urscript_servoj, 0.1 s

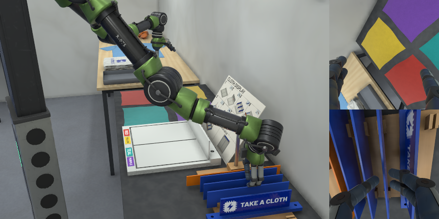R joints 45 31 43 39 -95 61, 497 -530 110, 2 6 -100, -33 -94 -6, 17, tips 0 -17 145, 12 16 147, -12 17 146. L joints 19 41 60 0 -110 -1, 714 437 295, 48 16 -87, -82 -27 -50, 126, tips 0 75 145, 12 -74 147, -12 -74 147. Torso joints 837. Base. Camera -207 -1196 795, 44 80 -41, 87 -49 -2
servoj([0.7887, 0.5453, 0.7528, 0.6736, -1.6596, 1.0565]) # right
rq_move(221) # right
set_thumb([0.000, -0.017, 0.145]) # right
set_index([0.012, 0.016, 0.147]) # right
set_middle([-0.012, 0.017, 0.146]) # right
servoj([0.3321, 0.7076, 1.0487, -0.0020, -1.9279, -0.0165]) # left
rq_move(0) # left
set_thumb([0.000, 0.075, 0.145]) # left
set_index([0.012, -0.074, 0.147]) # left
set_middle([-0.012, -0.074, 0.147]) # left
set_torso([0.837])
set_base([0.000, 0.000, 0.0000])

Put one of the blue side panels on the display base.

servoj([0.7670, 0.5466, 0.7177, 0.6408, -1.5966, 1.0555]) # right
set_thumb([0.000, -0.018, 0.145]) # right
set_index([0.012, 0.017, 0.147]) # right
servoj([0.3319, 0.7083, 1.0471, -0.0020, -1.9271, -0.0164]) # left
set_base([0.000, 0.000, -0.0003])
